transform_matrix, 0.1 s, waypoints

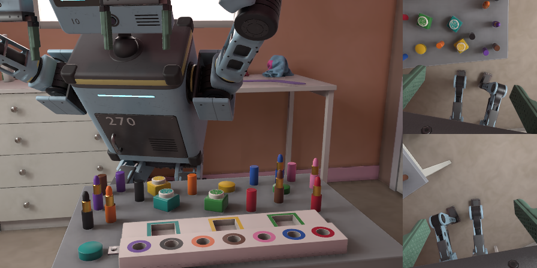R 457 -168 301, 0 0 -100, 0 -100 0, 110. L 501 150 327, 0 0 -100, 0 -100 0, 110. Base. Camera 1265 432 346, -95 -19 -25, -19 98 -1
right matrix: 1.000 0.000 -0.001 0.457 0.000 -1.000 0.002 -0.168 -0.001 -0.002 -1.000 0.301; gripper: 0.110
left matrix: 1.000 -0.001 -0.001 0.501 -0.001 -1.000 0.002 0.150 -0.001 -0.002 -1.000 0.327; gripper: 0.110
base: 0.000 0.000 0.000

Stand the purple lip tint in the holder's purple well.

right matrix: 1.000 0.000 0.001 0.455 0.000 -1.000 -0.001 -0.166 0.001 0.001 -1.000 0.302
left matrix: 1.000 0.000 0.002 0.499 0.000 -1.000 0.000 0.151 0.002 0.000 -1.000 0.328
base: 0.009 -0.008 -0.037
